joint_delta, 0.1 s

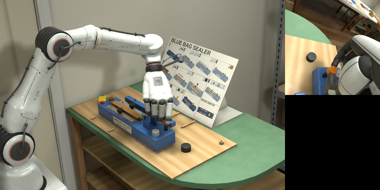R joints 0 28 84 -67 109 91, 607 -125 107, -1 -1 -100, -50 -87 1, 9, tips 24 44 154, 25 86 157, 9 63 89, -15 60 80, -31 59 73. Torso joints 457. Base. Camera -321 -1293 960, 52 73 -44, 80 -60 -5

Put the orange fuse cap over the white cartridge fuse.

R497502501497499506491t502505499i501495498m500501500r500501499l501500500 B500500500
